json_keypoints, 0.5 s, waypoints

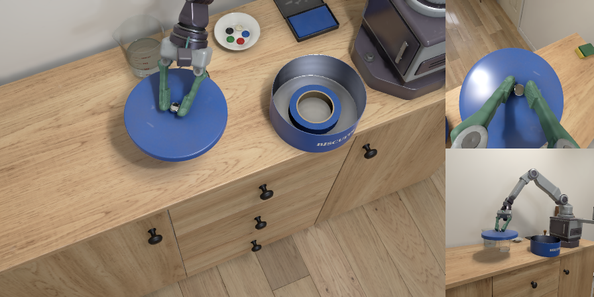R 552 13 967, 47 51 -72, 73 -68 0, 20. Camera 663 528 1871, -16 -40 -90, -92 38 -1
{"arm": {"points": [495.9, -47.8, 1053.7, 537.7, 26.9, 967.3, 566.8, -0.1, 967.1]}}

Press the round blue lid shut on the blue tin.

{"arm": {"points": [356.3, -42.8, 1049.1, 356.3, 41.6, 963.3, 376.2, 39.0, 963.0]}}
